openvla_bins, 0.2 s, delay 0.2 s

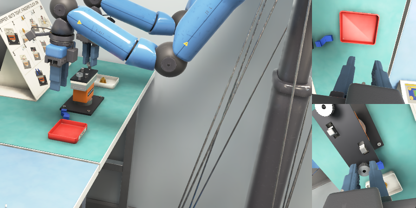R -230 -149 1645, -12 91 39, -88 -28 39, 20. L -281 -58 1360, -15 91 39, -27 35 -90, 32. Base. Camera 1541, 12 -91 -39

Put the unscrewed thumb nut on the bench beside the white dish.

128 128 128 138 46 93 0 128 128 128 128 128 128 86 128 128 128
